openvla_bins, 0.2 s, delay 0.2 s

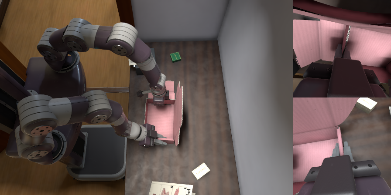R 76 203 1105, 77 35 53, -9 88 -46, 14. L 70 28 1205, 11 43 90, -8 90 -42, 6. Base. Camera 1119, -6 -43 -90

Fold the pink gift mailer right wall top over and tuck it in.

128 128 128 128 128 128 15 127 121 114 128 128 128 102 128 128 128
